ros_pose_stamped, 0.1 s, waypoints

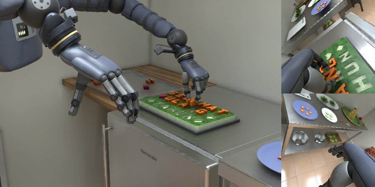R 474 -387 251, 0 0 -100, 100 0 0, 96, tips 15 -12 123, 21 106 124, 4 106 125, -13 107 122, -28 104 102. L 589 275 70, 0 0 -100, -75 67 0, 13, tips 15 -28 124, 15 -66 125, 7 -45 62, -10 -42 56, -22 -42 51. Base. Camera 696 -1068 510, -20 93 -30, 98 21 -2
right_pose: {position: {x: 0.4736, y: -0.3870, z: 0.2512}, orientation: {x: 0.707, y: 0.707, z: 0.000, w: 0.000}}
right_gripper: {position: 0.0960}
right_thumb: {thumb_x: 0.0149, thumb_y: -0.0120, thumb_z: 0.1231}
right_index: {index_x: 0.0211, index_y: 0.1057, index_z: 0.1242}
right_middle: {middle_x: 0.0039, middle_y: 0.1063, middle_z: 0.1253}
right_ring: {ring_x: -0.0125, ring_y: 0.1067, ring_z: 0.1216}
right_little: {little_x: -0.0282, little_y: 0.1044, little_z: 0.1022}
left_pose: {position: {x: 0.5894, y: 0.2747, z: 0.0703}, orientation: {x: 0.408, y: -0.913, z: 0.000, w: 0.002}}
left_gripper: {position: 0.0128}
left_thumb: {thumb_x: 0.0153, thumb_y: -0.0276, thumb_z: 0.1242}
left_index: {index_x: 0.0152, index_y: -0.0661, index_z: 0.1255}
left_middle: {middle_x: 0.0066, middle_y: -0.0448, middle_z: 0.0625}
left_ring: {ring_x: -0.0100, ring_y: -0.0424, ring_z: 0.0561}
left_little: {little_x: -0.0220, little_y: -0.0420, little_z: 0.0510}
base: {forward: 0.0000, left: 0.0000, turn_left: 0.000}

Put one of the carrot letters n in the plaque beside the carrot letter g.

right_pose: {position: {x: 0.4730, y: -0.3867, z: 0.2515}, orientation: {x: 0.707, y: 0.707, z: 0.000, w: 0.000}}
left_pose: {position: {x: 0.5928, y: 0.2722, z: 0.0621}, orientation: {x: 0.394, y: -0.919, z: 0.001, w: 0.001}}
left_gripper: {position: 0.0000}
left_thumb: {thumb_x: 0.0162, thumb_y: -0.0364, thumb_z: 0.1223}
left_index: {index_x: 0.0163, index_y: -0.0575, index_z: 0.1235}
left_middle: {middle_x: 0.0066, middle_y: -0.0448, middle_z: 0.0624}
left_ring: {ring_x: -0.0096, ring_y: -0.0416, ring_z: 0.0572}
left_little: {little_x: -0.0213, little_y: -0.0411, little_z: 0.0515}
base: {forward: 0.0003, left: 0.0001, turn_left: 0.001}
